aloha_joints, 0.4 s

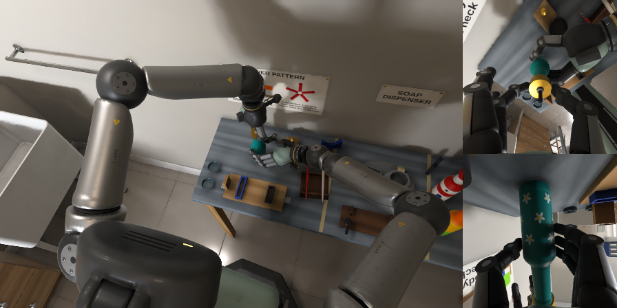R joints 82 28 -121 83 7 23 -16, 587 74 92, 9 91 -42, -99 10 1, 47, tips 0 -35 144, 23 29 146, 0 30 146, -23 28 146. L joints 122 8 -133 86 -54 35 -148, 590 78 205, -1 0 -100, -70 -72 0, 31, tips 0 26 145, 23 -78 145, 0 -23 146, -23 -78 145. Torso joints 743. Base. Camera 115 -157 1050, 38 30 -88, 37 -92 -15
[2.132, 0.135, -2.328, 1.496, -0.942, 0.605, -2.576, 0.24, 0.000, 0.026, 0.145, 0.023, -0.078, 0.145, 0.000, -0.023, 0.146, -0.023, -0.078, 0.145, 1.424, 0.484, -2.120, 1.454, 0.125, 0.409, -0.272, 0.37, 0.000, -0.035, 0.144, 0.023, 0.029, 0.146, 0.000, 0.030, 0.146, -0.023, 0.028, 0.146, 0.743, 0.000, 0.000, 0.000]

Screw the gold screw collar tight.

[2.112, 0.157, -2.290, 1.493, -0.980, 0.584, -2.418, 0.26, 0.000, 0.027, 0.145, 0.023, -0.078, 0.145, 0.000, -0.024, 0.146, -0.023, -0.078, 0.145, 1.423, 0.484, -2.120, 1.454, 0.127, 0.409, -0.275, 0.26, 0.000, -0.003, 0.134, 0.023, 0.010, 0.140, 0.000, 0.011, 0.141, -0.023, 0.011, 0.141, 0.743, 0.000, 0.000, 0.000]
